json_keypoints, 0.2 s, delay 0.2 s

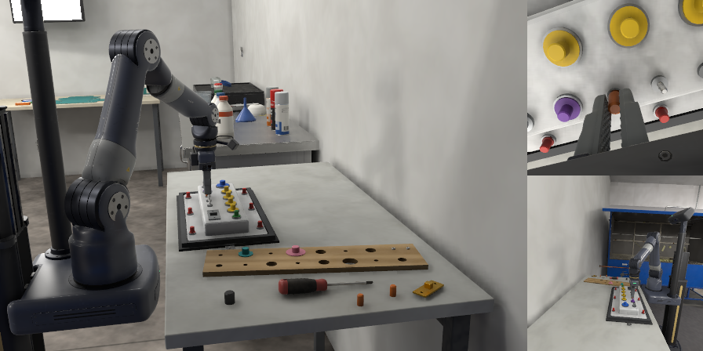R 323 361 75, -1 -1 -100, -1 -100 1, 12. Base. Camera 237 -1196 531, 16 95 -26, 99 -17 -3
{"arm": {"points": [324.5, 361.4, 195.3, 323.7, 376.7, 75.2, 323.3, 344.8, 75.4]}, "base": [0.0, 0.0, 0.000]}

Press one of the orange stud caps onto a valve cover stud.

{"arm": {"points": [324.5, 361.4, 191.2, 323.9, 370.9, 71.1, 323.5, 350.5, 71.2]}, "base": [0.2, 0.2, 0.000]}
